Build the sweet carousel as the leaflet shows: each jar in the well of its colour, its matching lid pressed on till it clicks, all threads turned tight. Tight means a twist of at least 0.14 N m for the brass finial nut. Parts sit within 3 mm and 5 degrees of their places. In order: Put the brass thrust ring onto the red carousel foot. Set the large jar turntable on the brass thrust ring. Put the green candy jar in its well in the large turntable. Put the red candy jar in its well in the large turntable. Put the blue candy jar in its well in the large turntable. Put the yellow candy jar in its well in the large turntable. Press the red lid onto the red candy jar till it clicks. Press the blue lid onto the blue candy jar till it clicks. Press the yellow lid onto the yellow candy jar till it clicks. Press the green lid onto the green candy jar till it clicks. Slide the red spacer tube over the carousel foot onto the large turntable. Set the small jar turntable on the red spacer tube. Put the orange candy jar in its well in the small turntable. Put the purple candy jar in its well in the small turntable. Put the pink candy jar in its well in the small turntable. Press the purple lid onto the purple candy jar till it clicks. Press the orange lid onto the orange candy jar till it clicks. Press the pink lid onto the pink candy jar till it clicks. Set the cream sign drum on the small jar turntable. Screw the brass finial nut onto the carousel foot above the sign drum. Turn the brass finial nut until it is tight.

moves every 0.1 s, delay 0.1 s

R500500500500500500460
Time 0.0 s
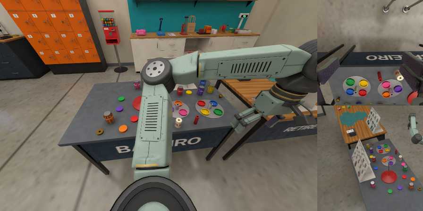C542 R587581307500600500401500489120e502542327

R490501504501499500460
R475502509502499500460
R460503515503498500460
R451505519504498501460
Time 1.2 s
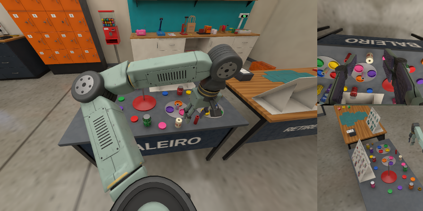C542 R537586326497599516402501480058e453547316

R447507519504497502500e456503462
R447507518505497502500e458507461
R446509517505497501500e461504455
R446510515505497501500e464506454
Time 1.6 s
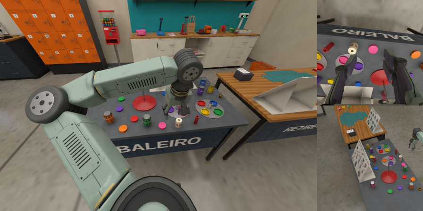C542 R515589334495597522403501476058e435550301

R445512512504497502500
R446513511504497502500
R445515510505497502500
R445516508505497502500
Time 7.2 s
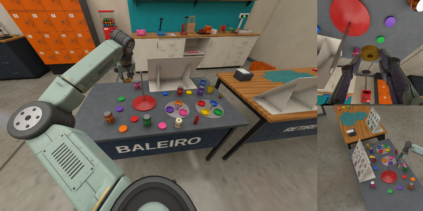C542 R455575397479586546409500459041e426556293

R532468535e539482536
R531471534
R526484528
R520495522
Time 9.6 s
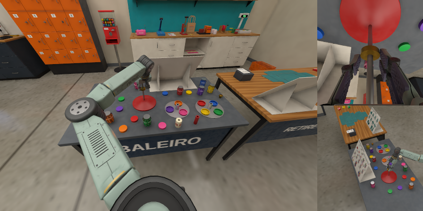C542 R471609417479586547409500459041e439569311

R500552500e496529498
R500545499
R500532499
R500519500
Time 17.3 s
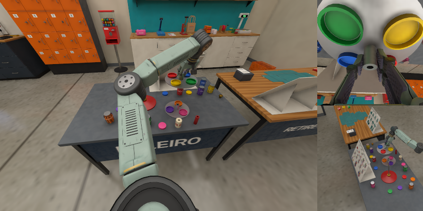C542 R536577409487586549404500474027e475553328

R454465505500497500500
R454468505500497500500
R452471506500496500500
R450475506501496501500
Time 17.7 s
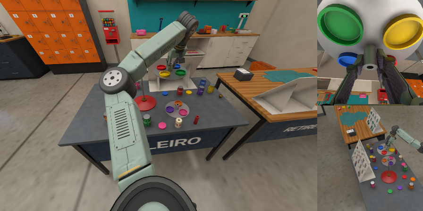C542 R517564412485586549405500470027e468547323

R449481506501496501500e483496490
R447490506500496500500
R445499506500496500500
R446507506500496500500
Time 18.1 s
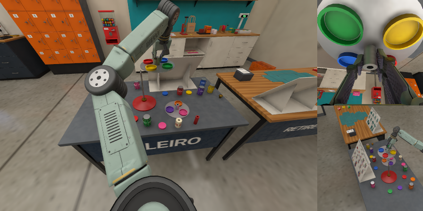C542 R496556414482586548407500464027e461545319

R448513506500496500500
R456516505500497500500
R468515503501498501500
R484507501
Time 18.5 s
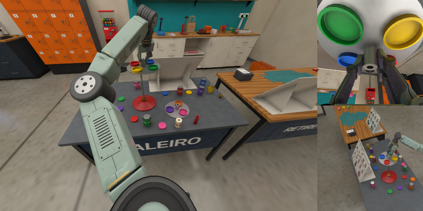C543 R475561417480586547409501460027e452548315

R495501500
hold
hold
R500504499
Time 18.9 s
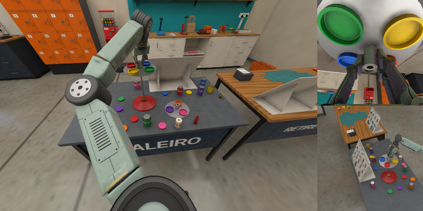C542 R471563417479586547409500459027e449549314

R501509499499500499500
R500512500
R501511500
R500510499e496510501
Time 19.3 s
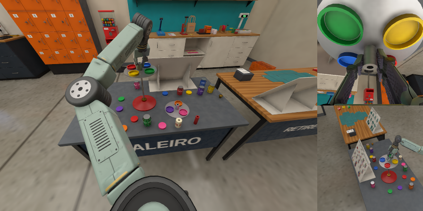C543 R471567417480586546409500459027e448551314

R500509499e496509500
R500506500
hold
hold
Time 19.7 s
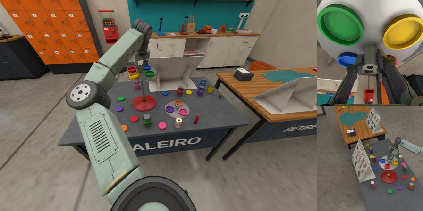C543 R471571417480586546409500459027e447554314

hold
R500512499
R500527499
R500540500
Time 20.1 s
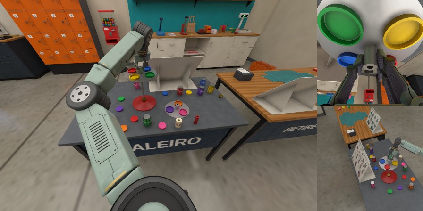C542 R471574417479586547409500459027e446555314

R500544500
R500546499
R500547499e490527497
R500547499e492528498
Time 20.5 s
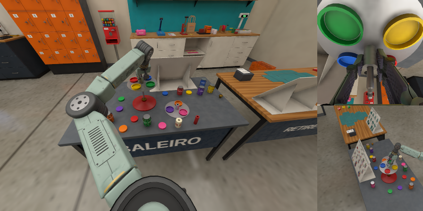C542 R471593417479586547409500459027e442564313

R501548500
R501547500
R500545499
R500540499
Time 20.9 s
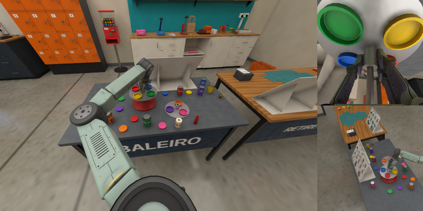C542 R471613417479586547409500459027e439575312

R501534499
R501522499
R501513499
R500506499
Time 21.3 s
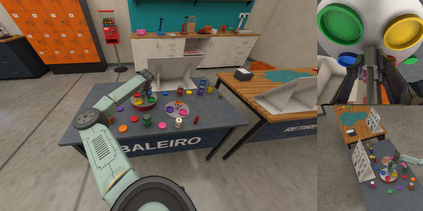C542 R471626417479586547409500459027e438581311

hold
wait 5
R500497500
hold
hold
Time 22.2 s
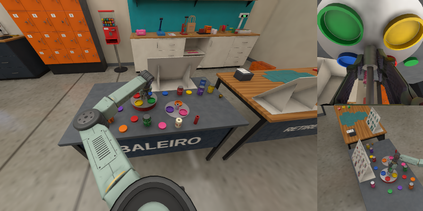C543 R471627417480586546409500459027e438582311

hold
R500500499500500500513
hold
hold
R500500500
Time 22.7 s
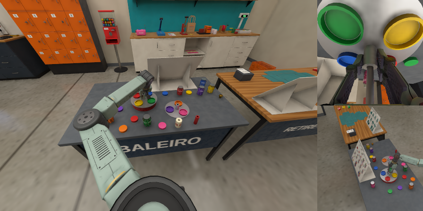C542 R471627417480586546409500459031e438582311

hold
hold
R502492495e498500498
R506478488e496493496
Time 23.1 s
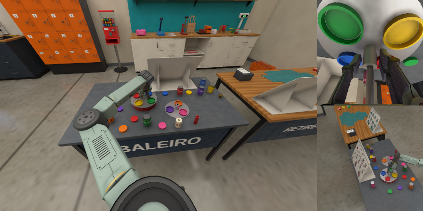C542 R471627417480586546409500459041e438582311

R508470476498500499530e492488494
R510470462494500498500
R510479451489500496500
R510486445486500494500
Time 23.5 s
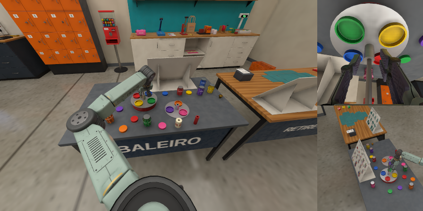C542 R474617408481588544409500459046e435579308

R510494441483500492500
R510497439482500492500e487493484
R510499440482500492500e487485482
R510502439481500492500e487479480
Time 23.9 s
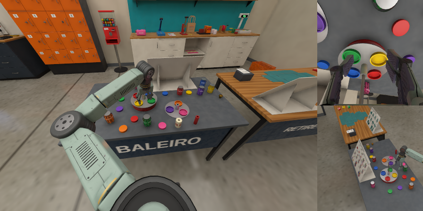C542 R478613385490596525409501459071e429575301

R508508445483500493500e489488483
R506515458487500495500e492499488
R504516475491500496500e495500492
R502510488
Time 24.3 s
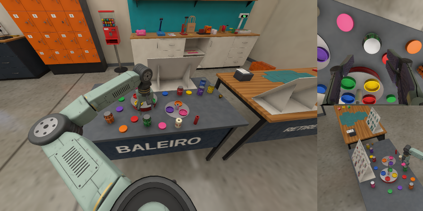C542 R482616363498600505409500459071e424571294

hold
hold
hold
hold
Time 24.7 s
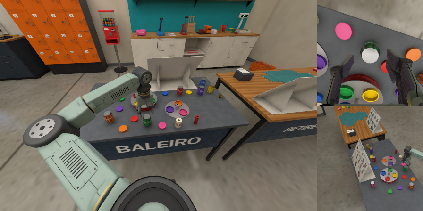C542 R482618360500600500409501459071e423570293

hold
R500501501
hold
R500501500
hold
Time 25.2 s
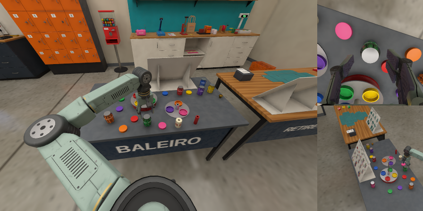C542 R482618360500600500409500459071e423570293

hold
R500509501
R499518502
R499526502
R499527501500499501500
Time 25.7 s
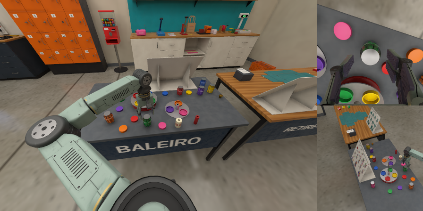C542 R482622361500600500409501459071e423572293

R500523500
R501516500500500500460
R500509500500500500460
R500504500500500500460
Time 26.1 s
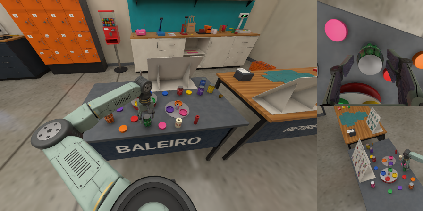C542 R482631361500600500409500459070e423576293

R500500500500500500460
R500500500500500500460
R500500500500500500490
R500500500500500500490
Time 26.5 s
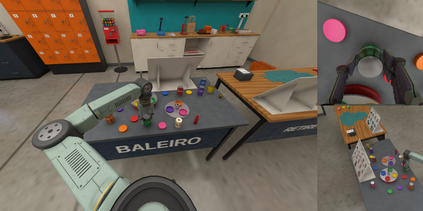C542 R482632361500600500409500458055e423577293

R500500500500500500490
R500497500
R500484502
R501469506
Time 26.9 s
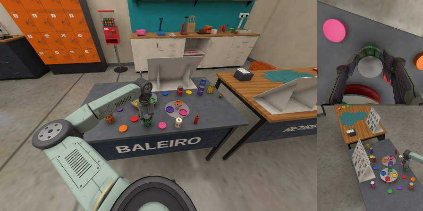C542 R482632361500600500409500458055e423577293

R502461518
R503462532
R504469545
R505478551
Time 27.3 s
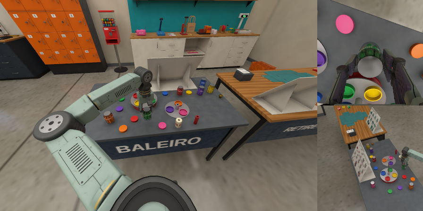C542 R483618368500600500409500458055e427569298

R505486553
R505491555
R505495557
R505498556
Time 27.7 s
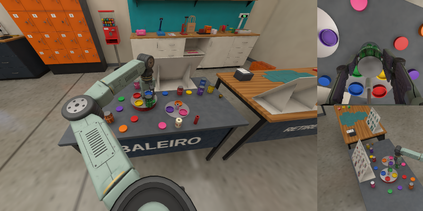C542 R485611389500600499409500459055e441565312

R504504545
R503510533
R501509518
R500505507
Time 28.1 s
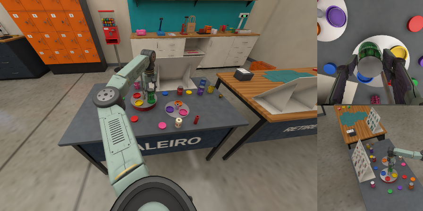C542 R486612408500600499409500458055e457565324

hold
hold
R500505499
R500509499
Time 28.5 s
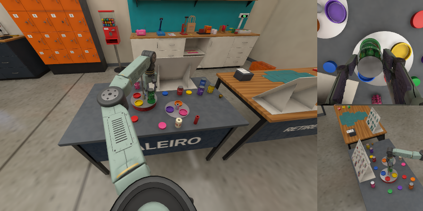C542 R486613410500600500409500459055e459566325

R499511499
R499510500
R500509500
R500508500
